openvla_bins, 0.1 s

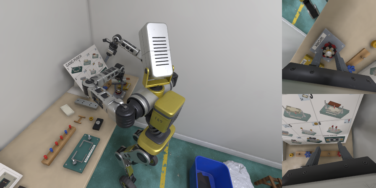R -302 -309 1182, -54 61 58, 8 -65 76, 56. L -188 -34 1122, -14 74 65, -97 3 -24, 40. Base. Camera 787, 13 -75 -65

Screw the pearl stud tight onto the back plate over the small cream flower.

128 128 128 128 128 128 130 129 123 123 128 128 128 92 128 128 128
